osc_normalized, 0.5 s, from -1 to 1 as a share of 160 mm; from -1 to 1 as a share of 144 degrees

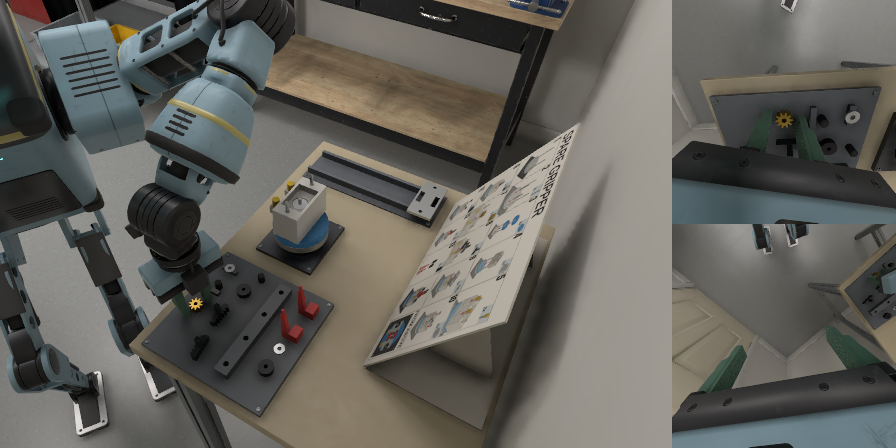R 429 -54 1186, 0 0 -100, 0 100 0, 110. L 414 273 877, 1 0 -100, -28 96 0, 32. Base. Camera 904 254 1554, -59 34 -74, 47 88 3

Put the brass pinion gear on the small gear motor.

[0.000, 0.000, 0.000, 0.000, 0.000, 0.000, -1.00, 0.003, 0.001, -0.024, 0.000, 0.000, -0.004, 0.80, 0.000, 0.000, 0.000]
